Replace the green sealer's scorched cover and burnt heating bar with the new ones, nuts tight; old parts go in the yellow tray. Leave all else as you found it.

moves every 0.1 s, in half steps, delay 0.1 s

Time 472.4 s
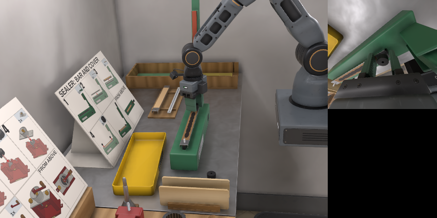C525 R516658581500600500569500572034e577550579

R500500500500608500500
R500500500501608498500
R500500500501606498500
R500500500502606501500
R500500500502606501500
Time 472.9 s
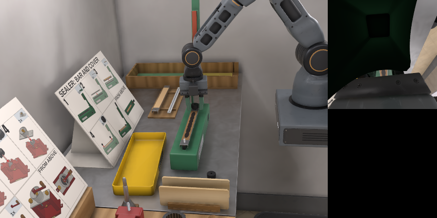C525 R516658581500600500598500481034e577550579

R500500500500608500500
R500500500500608500500
R499500502500608500500
R500500500500600500500
R500500500500562500500
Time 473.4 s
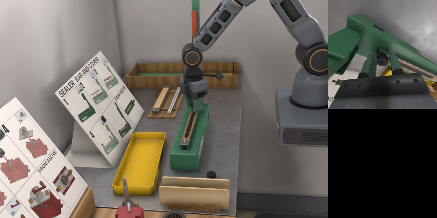C525 R516658581500600500538500408034e577550579

R500500500500524500500
hold
R500500500500500500466
hold
hold
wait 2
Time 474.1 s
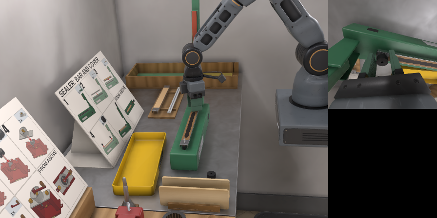C525 R516658581500600500520500402031e577550579

hold
hold
hold
R500500500500492500500
R500500500500456500500
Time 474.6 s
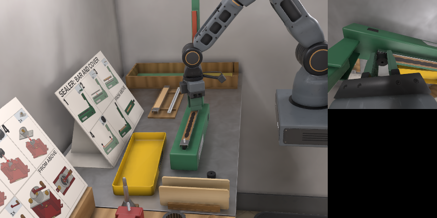C525 R516658581500600500521500402024e577550579

R500500500500416500500
R500500500500396500500
R500500500500392500500
R500500500500394500500
R500500500500394500500
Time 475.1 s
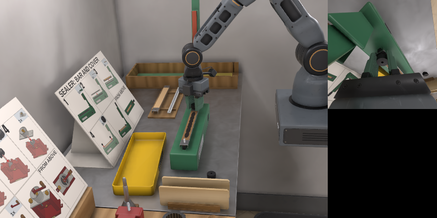C525 R516658581500600500585500448024e577550579

R500500500500392500500
R500500500498392499500
R500500500498392499500
R500500500498394499500
R500500500498394499500
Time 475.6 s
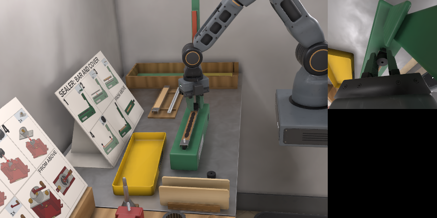C525 R516658581500600500590500543024e577550579

R500500500498394499500
R500500500500392500500
R500500500500392500500
R500500500498392499500
R498500499498400499500
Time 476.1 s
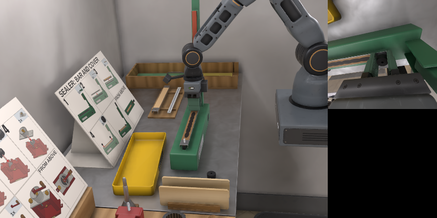C525 R516658581500600501513499599024e577550579

R498500499498438499500
R498500499499476502500
hold
hold
R500500500498502499510
hold
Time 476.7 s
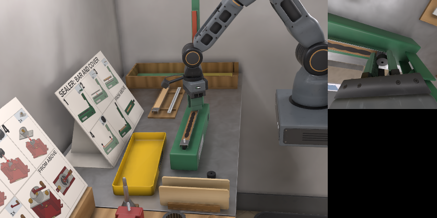C525 R516658581500600501475499597024e577550579

hold
hold
R500500500500508500500
R500500500500544500500
R500500500500584500500
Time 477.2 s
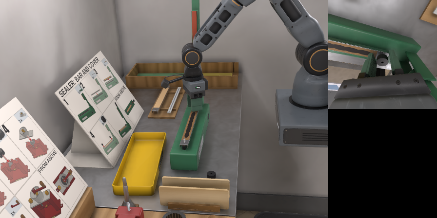C525 R516658581500600500478500597034e577550579

R500500500500602500500
R500500500502606501500
R500500500502608501500
R500500500500608500500
R500500500500608500500
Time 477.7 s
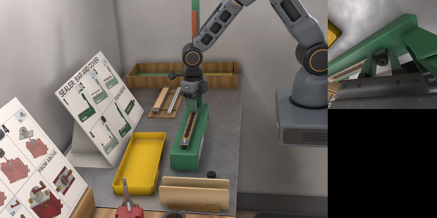C525 R516658581500600500561500579034e577550579

R500500500500608500500
R500500500500606500500
R500498500500606500500
R500498500500606500500
R500500500500608500500
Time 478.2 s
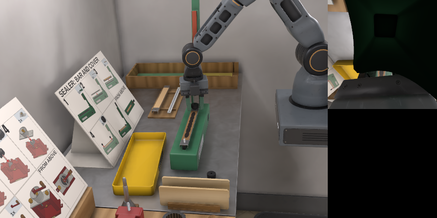C525 R516658581500600500600500492034e577550579

R500500500501608498500
R500500500501608498500
R500500500500608500500
R500500500502600501500
R500500500502562501500
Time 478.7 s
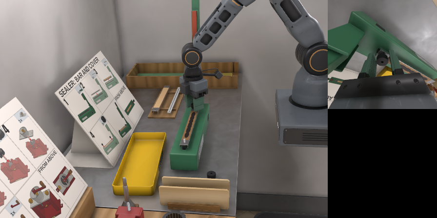C525 R516658581500600500547500412034e577550579

R500500500500522500500
hold
R500500500500500500466
R500500500
hold
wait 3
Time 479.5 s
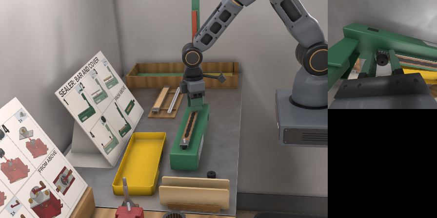C525 R516658581500600500521500402034e577550579

hold
hold
hold
hold
R500500500500494500500
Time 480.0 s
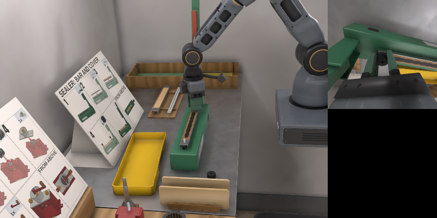C525 R516658581500600500521500402025e577550579

R500500500500456500500
R500500500500416500500
R500500500498398499500
R500500500498392499500
R500500500498392499500
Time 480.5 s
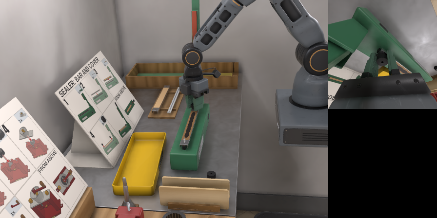C525 R516658581500600500573500432024e577550579

R500500500498394499500
R500500500498394499500
R500500500498392499500
R500500500498392499500
R500500500498392499500
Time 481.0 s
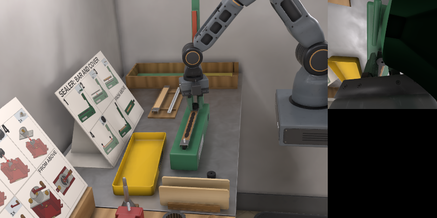C525 R516658581500600500597500524024e577550579

R500498500500392500500
R500498500500392500500
R500498500500392500500
R500496500498394499500
R498496499498394499500
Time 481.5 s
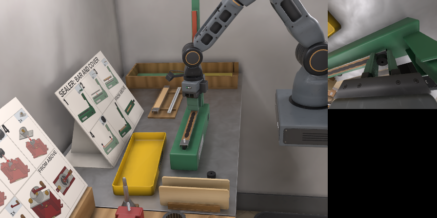C525 R516658581500600500533500594024e577550579

R498494499500398500500
R498494499499436502500
hold
R500500500500496500500
hold
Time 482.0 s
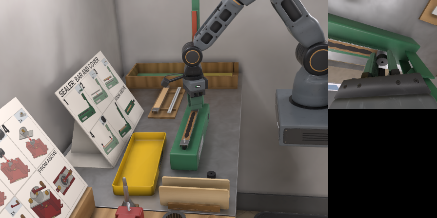C525 R516657581500600500475500597024e578550579

hold
R500494500
R500488500
R500484500
R503486499
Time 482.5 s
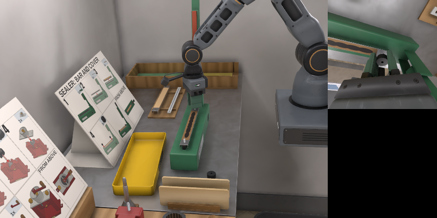C525 R516655581500600500475500597024e578549579

R515486496
R532486492
R557488486500494500500
R577496480500488500500
R582512478500486500500
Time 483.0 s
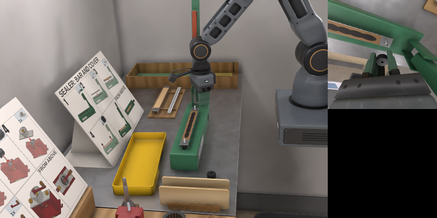C525 R525652578499600500472500596024e585545578

R574530481498486499500
R554556487499486497500
R535576491501486498500
R518582495500488500500
R507576499500492500500
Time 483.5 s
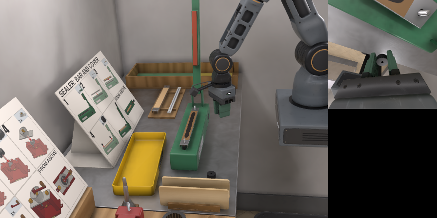C525 R540666574500600500460500592024e588544576

R502560501
R500546500
R500528500
R500516500499500502516
hold
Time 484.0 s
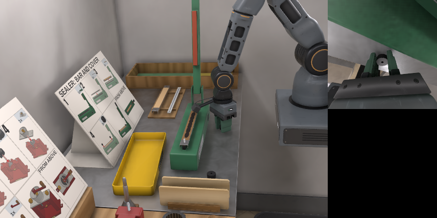C525 R540679574500600500458500591024e575551576

R500502500
hold
hold
hold
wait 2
R500478500
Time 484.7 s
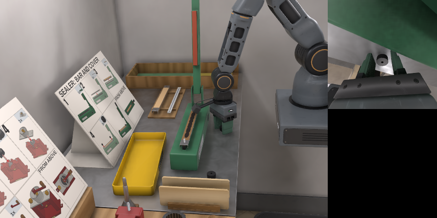C525 R540679574500600500458500591040e574552576

R500454500500496500510
R500422500500482500500
R495402498500464500500
R474394489500448500500
R453402479500440500500
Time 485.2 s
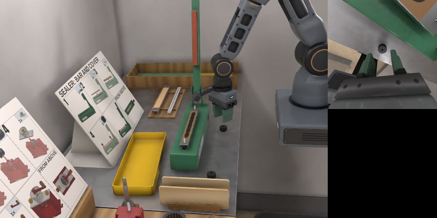C525 R540664574499600500446500584042e588544576

R426422465501434498500
R408444457501434498500
R410464457498440499500
R420474462498450499500
R442480472500462500500
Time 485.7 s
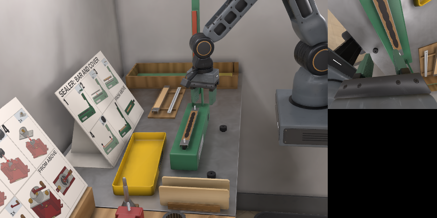C525 R521645565500600500409500541050e588544573

R458486481499474502500
R478494490499486502500
hold
R500500500
hold
